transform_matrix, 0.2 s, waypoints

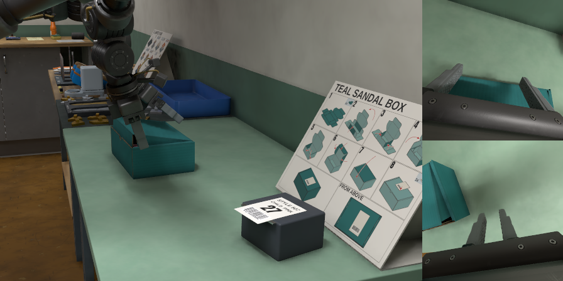R 468 -175 140, 31 12 -94, -11 -98 -16, 26. L 641 101 128, 75 -4 -66, -5 -100 0, 110. Base. Camera 151 -1279 463, 39 88 -27, 91 -40 1
right matrix: 0.944 -0.112 0.311 0.468 -0.155 -0.981 0.118 -0.175 0.292 -0.160 -0.943 0.140; gripper: 0.026
left matrix: 0.664 -0.054 0.746 0.641 -0.034 -0.999 -0.042 0.101 0.747 0.002 -0.665 0.128; gripper: 0.110
base: 0.000 0.000 0.000

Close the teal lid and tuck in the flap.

right matrix: 0.910 -0.161 0.382 0.477 -0.256 -0.943 0.211 -0.240 0.326 -0.290 -0.900 0.141
left matrix: 0.841 -0.054 0.538 0.606 -0.047 -0.999 -0.028 0.095 0.539 -0.002 -0.842 0.143
